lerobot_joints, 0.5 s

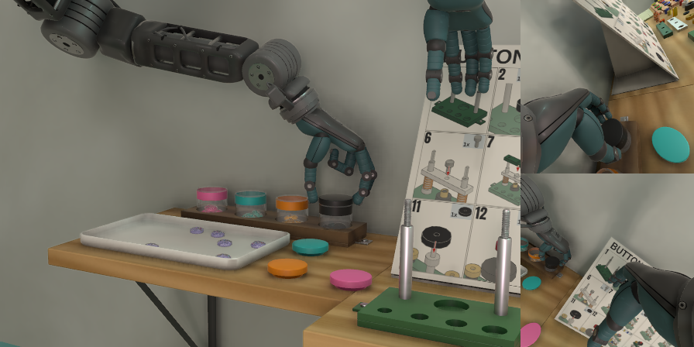R joints -25 133 -3 133 37 -18 87, 443 -293 251, 0 0 -100, 95 30 0, 96, tips 15 -12 123, 21 106 124, 4 106 125, -13 107 122. L joints 54 21 -85 88 36 -49 36, 516 -50 70, -1 1 -100, -75 66 1, 53, tips 14 -8 124, 25 -76 125, 6 -77 126, -10 -43 56. Torso joints 517. Camera -366 -847 312, 66 73 -17, 74 -67 0
{"right_j1.pos": -25.0, "right_j2.pos": 132.8, "right_j3.pos": -2.8, "right_j4.pos": 132.5, "right_j5.pos": 37.1, "right_j6.pos": -17.9, "right_j7.pos": 87.5, "right_grip.pos": 100, "right_thumb_x.pos": 14.9, "right_thumb_y.pos": -12.0, "right_thumb_z.pos": 123.1, "right_index_x.pos": 21.1, "right_index_y.pos": 105.6, "right_index_z.pos": 124.2, "right_middle_x.pos": 3.9, "right_middle_y.pos": 106.3, "right_middle_z.pos": 125.3, "right_ring_x.pos": -12.6, "right_ring_y.pos": 106.7, "right_ring_z.pos": 121.6, "left_j1.pos": 54.1, "left_j2.pos": 21.5, "left_j3.pos": -84.8, "left_j4.pos": 88.2, "left_j5.pos": 36.1, "left_j6.pos": -49.3, "left_j7.pos": 35.8, "left_grip.pos": 55, "left_thumb_x.pos": 14.5, "left_thumb_y.pos": -8.3, "left_thumb_z.pos": 124.2, "left_index_x.pos": 24.6, "left_index_y.pos": -76.4, "left_index_z.pos": 125.4, "left_middle_x.pos": 6.3, "left_middle_y.pos": -76.5, "left_middle_z.pos": 125.7, "left_ring_x.pos": -9.9, "left_ring_y.pos": -42.8, "left_ring_z.pos": 56.2, "t1.pos": 517.5}

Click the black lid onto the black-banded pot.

{"right_j1.pos": -24.8, "right_j2.pos": 132.9, "right_j3.pos": -2.9, "right_j4.pos": 132.6, "right_j5.pos": 37.3, "right_j6.pos": -17.9, "right_j7.pos": 87.5, "right_grip.pos": 100, "right_thumb_x.pos": 14.9, "right_thumb_y.pos": -12.0, "right_thumb_z.pos": 123.1, "right_index_x.pos": 21.1, "right_index_y.pos": 105.6, "right_index_z.pos": 124.3, "right_middle_x.pos": 3.9, "right_middle_y.pos": 106.3, "right_middle_z.pos": 125.3, "right_ring_x.pos": -12.6, "right_ring_y.pos": 106.7, "right_ring_z.pos": 121.6, "left_j1.pos": 56.2, "left_j2.pos": 22.2, "left_j3.pos": -84.9, "left_j4.pos": 90.5, "left_j5.pos": 37.6, "left_j6.pos": -51.0, "left_j7.pos": 36.5, "left_grip.pos": 25, "left_thumb_x.pos": 15.2, "left_thumb_y.pos": -27.9, "left_thumb_z.pos": 124.4, "left_index_x.pos": 23.8, "left_index_y.pos": -64.6, "left_index_z.pos": 125.7, "left_middle_x.pos": 6.3, "left_middle_y.pos": -64.1, "left_middle_z.pos": 125.9, "left_ring_x.pos": -9.9, "left_ring_y.pos": -39.9, "left_ring_z.pos": 66.1, "t1.pos": 516.9}
